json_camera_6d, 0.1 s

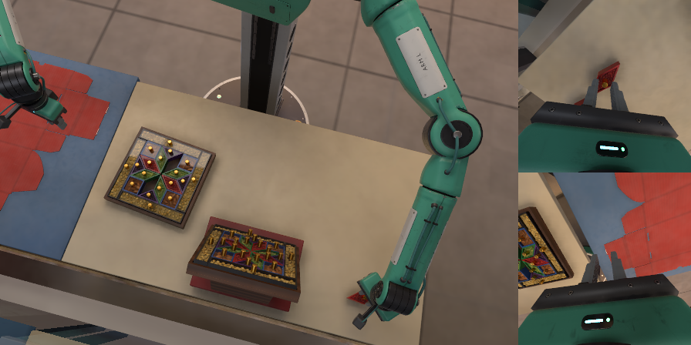R -565 -140 1065, -5 33 94, -90 -41 10, 24. L 297 344 1050, -5 33 94, -50 -83 26, 24. Base. Camera 1139, 5 -33 -94
{"right": {"position": [-0.565, -0.140, 1.065], "rotation": [-0.423, 0.846, -0.324, -0.904, -0.415, 0.099], "gripper": 0.024}, "left": {"position": [0.297, 0.344, 1.050], "rotation": [-0.867, 0.454, -0.205, -0.496, -0.828, 0.263], "gripper": 0.024}, "base": [0.000, 0.000, 0.000]}

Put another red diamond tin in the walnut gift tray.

{"right": {"position": [-0.565, -0.140, 1.065], "rotation": [-0.423, 0.846, -0.324, -0.905, -0.415, 0.100], "gripper": 0.024}, "left": {"position": [0.297, 0.346, 1.055], "rotation": [-0.867, 0.454, -0.206, -0.496, -0.827, 0.264], "gripper": 0.024}, "base": [0.000, 0.000, 0.000]}
